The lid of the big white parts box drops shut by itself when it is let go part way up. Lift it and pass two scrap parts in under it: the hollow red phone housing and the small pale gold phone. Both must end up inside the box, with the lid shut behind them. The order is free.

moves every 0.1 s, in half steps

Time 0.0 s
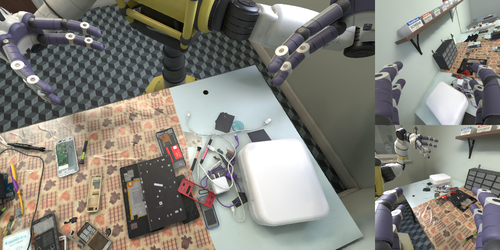C565 R415614352591523466466496406201t529383735i529616735m471616735r471384735e304681454 L571575311455534417430544556202t529617735i529383734m471383734r471617734e679636413

hold
Lt500502499i500498499m500498499r500502499
Lt500511493i500489494m500489494r500511494
Lt500521485i500478487m500478487r500522487
Lt500525481i500474483m500474483r500526483
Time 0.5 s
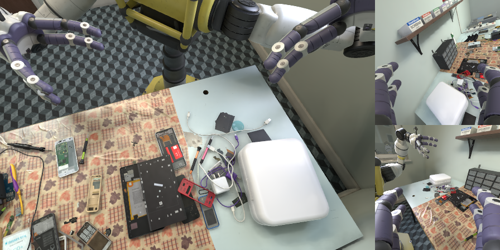C565 R415614352591523466466496406201t529383735i529616735m471616735r471384735e304681454 L571575311455534417430544556202t529633723i529368726m471368726r471632726e679636413

Lt500519485i500479486m500479486r500521486
hold
Lt500503497
Lt500500499
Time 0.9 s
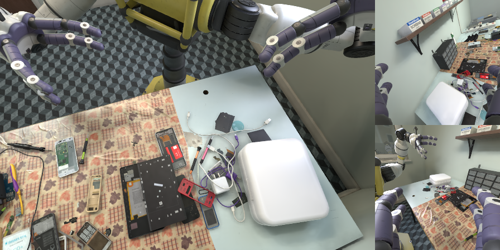C565 R415614352591523466466496406201t529383735i529616735m471616735r471384735e304681454 L571575311455534417430544556202t529647711i529352715m471352715r471648715e679636413

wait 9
L500502500
L502510492506496501500
L504520483513490501500
L504530473520484501500
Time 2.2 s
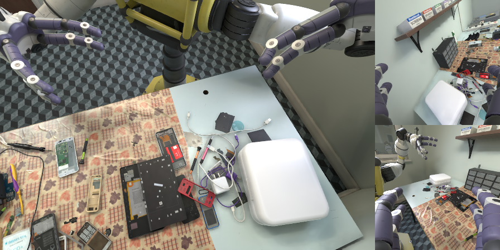C565 R415614352591523466466496406201t529383735i529616735m471616735r471384735e304681454 L572577309458538418428541556202t529647711i529352715m471352715r471648715e679634412

L505538468525478503500
L505544463530476502500
L507546462529476500500
L508546461529476500500
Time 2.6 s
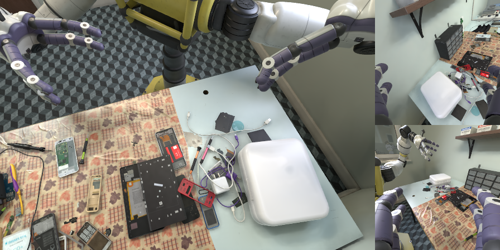C565 R415614352591523466466496406201t529383735i529616735m471616735r471384735e304681454 L574587302470553421418528550202t529647711i529352715m471352715r471648715e677623404

L508548461529476500500e481462427
L507546460529476500500
L505546461529476500500
L505546461532476501500
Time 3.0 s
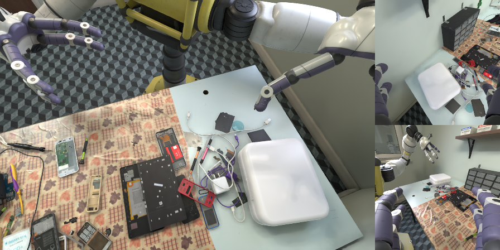C565 R415614352591523466466496406201t529383735i529616735m471616735r471384735e304681454 L576598294482569430410516540202t529647711i529352715m471352715r471648715e673616389

L509548459532476501500
L509548459529476500500
L508546461528476499500
L505536471521482499500
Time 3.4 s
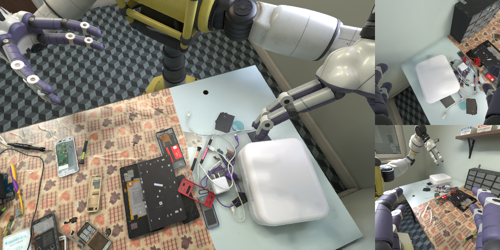C565 R415614352591523466466496406201t529383735i529616735m471616735r471384735e304681454 L578609286491583445404506526202t529647711i529352715m471352715r471648715e666616371

L504520483512490497500
L502510492506494498500
L500512488506494498500
L501512490506494498500
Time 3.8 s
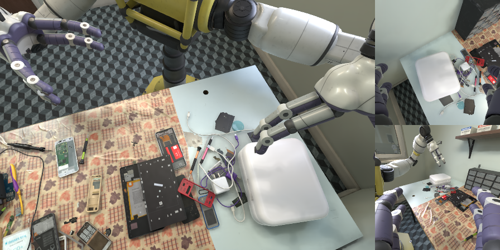C565 R415614352591523466466496406201t529383735i529616735m471616735r471384735e304681454 L579613283494587451402504520202t529647711i529352715m471352715r471648715e662618363

L501512490506494498500
L502512489506494498500e487504480
L502512489507494500500e490498488
L502510492507496500500e493494493
